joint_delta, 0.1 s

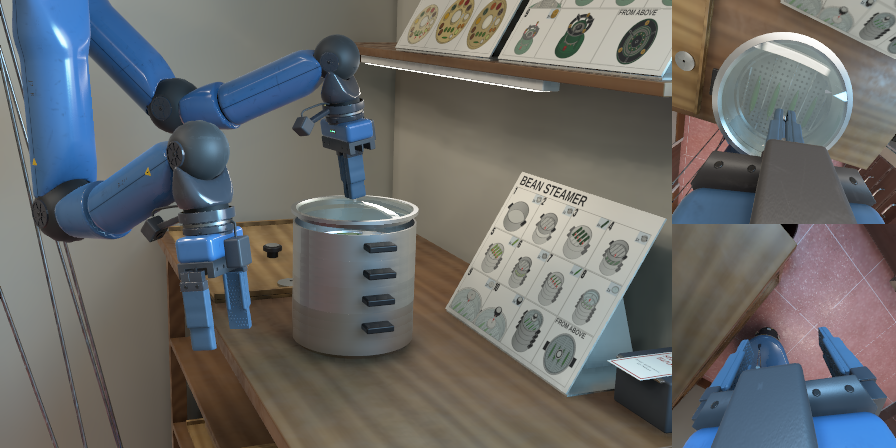R joints 60 -4 123 0 -108 -24, 251 -515 171, 8 -15 -98, -60 -80 7, 94. L joints -41 42 71 -8 -107 49, 553 -155 265, 17 3 -99, 18 -98 0, 5. Torso joints 794. Base. Camera 39 -1585 559, 31 92 -23, 95 -32 1

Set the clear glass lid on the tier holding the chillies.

R501499501500500499500 L500495498500507502495 B500500500
